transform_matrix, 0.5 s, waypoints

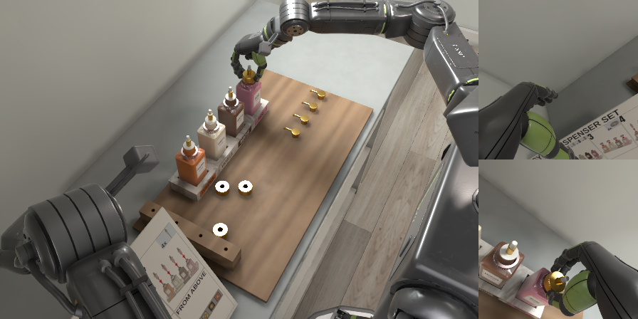R 593 -326 159, 0 1 -100, 100 0 0, 27, tips 14 26 124, 24 67 125, 6 69 124, -10 41 58, -21 40 52. L 467 355 411, 0 0 -100, -100 0 0, 96, tips 15 12 123, 21 -106 124, 4 -106 125, -13 -107 122, -28 -104 102. Base. Camera 158 455 920, 32 -54 -78, -86 -51 -1
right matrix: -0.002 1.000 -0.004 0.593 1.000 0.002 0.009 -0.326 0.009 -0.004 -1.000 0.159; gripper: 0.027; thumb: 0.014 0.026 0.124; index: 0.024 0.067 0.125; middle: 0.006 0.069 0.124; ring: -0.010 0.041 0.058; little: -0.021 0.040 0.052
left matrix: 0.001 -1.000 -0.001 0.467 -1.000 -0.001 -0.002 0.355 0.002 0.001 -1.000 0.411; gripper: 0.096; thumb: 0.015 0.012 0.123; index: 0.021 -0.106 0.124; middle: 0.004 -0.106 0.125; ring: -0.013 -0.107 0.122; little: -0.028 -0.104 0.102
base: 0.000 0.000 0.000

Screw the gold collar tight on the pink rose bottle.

right matrix: 0.716 0.698 -0.007 0.594 0.698 -0.716 0.002 -0.326 -0.004 -0.006 -1.000 0.156; gripper: 0.012; thumb: 0.019 0.053 0.115; index: 0.022 0.054 0.121; middle: 0.006 0.055 0.119; ring: -0.010 0.042 0.056; little: -0.021 0.041 0.051
left matrix: 0.001 -1.000 -0.001 0.467 -1.000 -0.001 -0.003 0.355 0.003 0.001 -1.000 0.411
